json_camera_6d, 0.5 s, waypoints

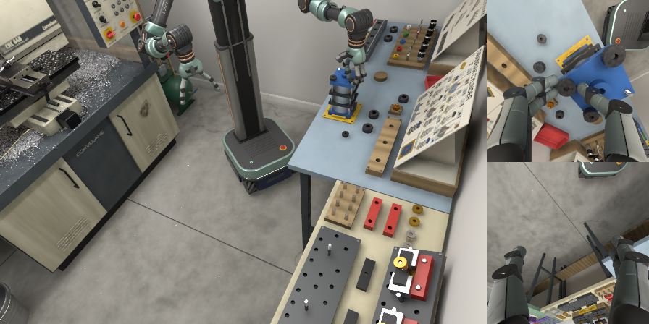R -173 -270 1316, 22 72 66, 89 -42 16, 126, tips 0 -75 146, 12 74 147, -12 74 147. L 431 -330 1313, 15 65 74, -37 -66 65, 28, tips 0 23 145, 12 -22 146, -12 -22 147. Base. Camera 1866, -15 -66 -74
{"right": {"position": [-0.173, -0.270, 1.316], "rotation": [-0.392, -0.557, 0.732, 0.894, -0.420, 0.159], "gripper": 0.126, "thumb": [0.000, -0.075, 0.146], "index": [0.012, 0.074, 0.147], "middle": [-0.012, 0.074, 0.147]}, "left": {"position": [0.431, -0.330, 1.313], "rotation": [-0.918, 0.370, -0.141, -0.367, -0.662, 0.653], "gripper": 0.028, "thumb": [0.000, 0.023, 0.145], "index": [0.012, -0.022, 0.146], "middle": [-0.012, -0.022, 0.147]}, "base": [0.000, 0.000, 0.000]}

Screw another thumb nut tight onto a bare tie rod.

{"right": {"position": [-0.173, -0.270, 1.316], "rotation": [-0.392, -0.557, 0.732, 0.894, -0.419, 0.160], "gripper": 0.126, "thumb": [0.000, -0.075, 0.146], "index": [0.012, 0.074, 0.147], "middle": [-0.012, 0.074, 0.147]}, "left": {"position": [0.430, -0.329, 1.313], "rotation": [-0.061, 0.755, -0.653, -0.987, 0.053, 0.154], "gripper": 0.028, "thumb": [0.000, 0.023, 0.145], "index": [0.012, -0.022, 0.146], "middle": [-0.012, -0.022, 0.146]}, "base": [0.000, 0.000, 0.000]}
